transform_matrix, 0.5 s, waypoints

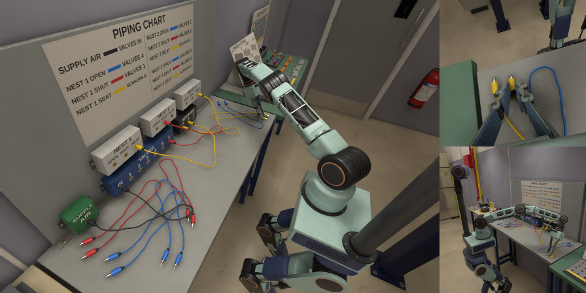R 385 -470 25, -53 1 -85, 0 100 0, 13. Base. Camera 204 568 696, 27 -69 -67, -90 -43 8
matrix: -0.851 0.005 -0.525 0.385 0.002 1.000 0.005 -0.470 0.525 0.003 -0.851 0.025; gripper: 0.013
base: 0.000 0.000 0.000

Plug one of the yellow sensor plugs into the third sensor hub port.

matrix: -0.709 -0.548 -0.443 0.420 -0.464 0.836 -0.292 -0.377 0.530 -0.002 -0.848 0.151; gripper: 0.000
